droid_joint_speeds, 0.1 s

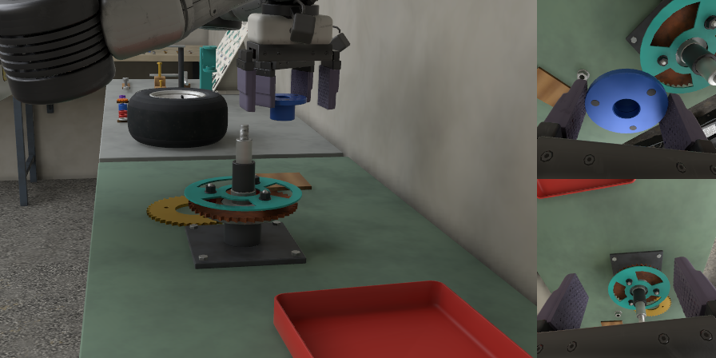R joints 81 58 -67 104 89 -106 -58, 505 -335 272, 0 0 -100, -97 -23 0, 94. L joints 87 9 -82 85 86 -97 29, 525 -43 229, 0 0 -100, -73 -68 0, 78. Torso joints 371. Base. Camera 419 -1238 418, 7 96 -27, 100 -6 3

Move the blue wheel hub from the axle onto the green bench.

[0.00, 0.00, 0.00, 0.00, 0.00, 0.00, 0.00, 0.00, -0.15, 0.38, -0.03, -0.18, -0.15, 0.12, -0.58, 0.26, 0.000, 0.000, 0.000, 0.00]
